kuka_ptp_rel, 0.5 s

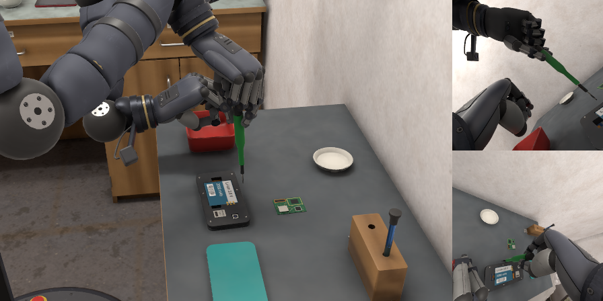R joints 28 16 -59 107 -8 -106 71, 471 -80 1023, -1 -15 -99, 94 -34 4, 3, tips 19 34 124, 16 59 125, 6 45 63, -10 43 56, -22 42 50. L joints 18 9 -86 73 -75 -95 104, 455 32 962, 81 31 -49, -51 -1 -86, 0, tips 21 -44 80, 18 -48 125, 6 -43 74, -10 -40 67, -22 -39 60. Torso joints 921. Base. Camera 509 -868 1489, -6 83 -56, 100 7 -1

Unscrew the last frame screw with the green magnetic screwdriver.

R: PTP_REL {A1 0.11, A2 -0.80, A3 0.22, A4 -0.93, A5 -0.27, A6 -0.91, A7 0.55}
R: GRIP(0.0)
R: SET_thumb({thumb_x -0.9, thumb_y -0.6, thumb_z -0.1})
L: PTP_REL {A1 0.00, A2 0.09, A3 0.01, A4 0.08, A5 0.02, A6 0.02, A7 0.05}
